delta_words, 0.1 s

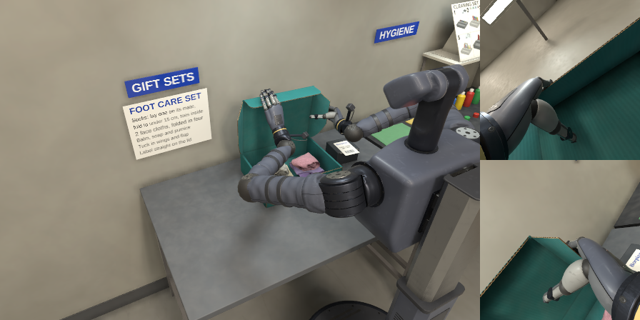R 321 719 1364, -84 7 53, 53 0 85, 96, tips 16 -13 123, 21 98 126, 4 106 125, -13 107 122, -28 105 102. L 99 653 1318, -37 0 93, 1 100 0, 96, tips 15 12 123, 21 -105 124, 4 -106 125, -13 -107 122, -28 -103 103. Base. Camera 1809, -2 58 81, 100 3 0

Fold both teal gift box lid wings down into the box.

R left 1 tipaway 0 close 1t499500500i500496501m500500500r500500500l500500500 L left 1 down 8 away 1 tipaway 2t500499500i501499500m500500500l498497497 B500500500
